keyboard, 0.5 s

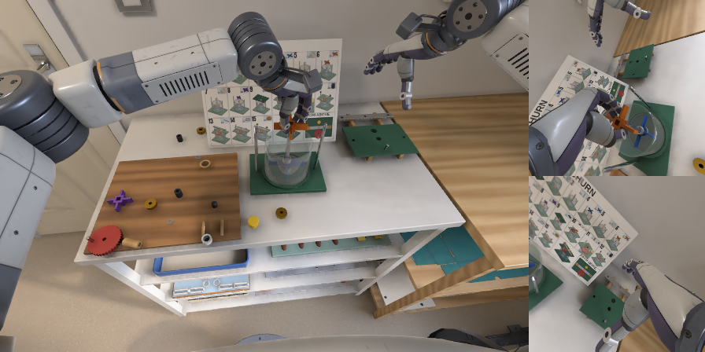R 286 299 510, 0 100 0, -23 0 97, 96, tips 15 -33 110, 21 126 111, 4 126 112, -12 126 109, -30 122 88. L 67 345 444, 0 100 0, -68 0 -73, 26, tips 15 -25 125, 24 -66 126, 6 -65 126, -10 -40 64, -21 -39 58. Base. Head -6 51. Camera 531, 0 77 64, 100 0 0

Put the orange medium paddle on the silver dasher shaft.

L> f70 s1 x2
